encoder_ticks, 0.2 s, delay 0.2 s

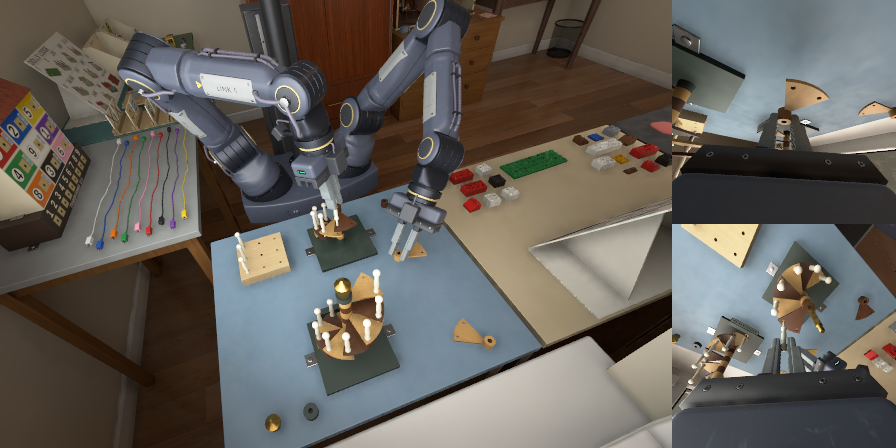R joints -11 29 33 82 -31 78 7, 463 -17 938, 13 11 -98, -65 76 0, 9. L joints 12 31 22 98 -2 33 -55, 544 94 811, 32 -51 -80, 85 53 0, 18. Torso joints 328. Base. Camera 919 -126 1363, -67 16 -72, 32 94 -9
1920,2377,2422,2982,1693,2938,2133,9,2180,2397,2296,3165,2029,2423,1423,18,328,0,0,2048

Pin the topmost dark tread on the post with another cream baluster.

1921,2377,2420,2992,1690,2927,2136,0,2180,2397,2296,3165,2029,2423,1423,0,329,0,0,2048
